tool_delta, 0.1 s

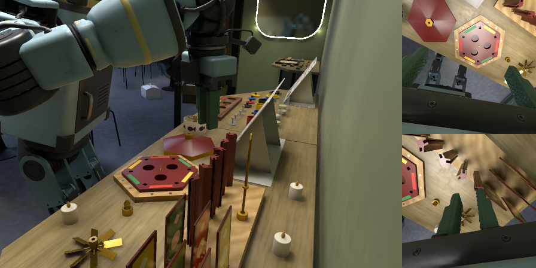R 20 174 509, 5 100 3, 49 0 -87, 22. L 5 23 852, 0 100 0, -7 0 -100, 110. Base. Camera 468, 2 37 93, 100 -4 0

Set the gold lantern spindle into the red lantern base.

R557498510500496499500 L500500502500500500500 B500500500
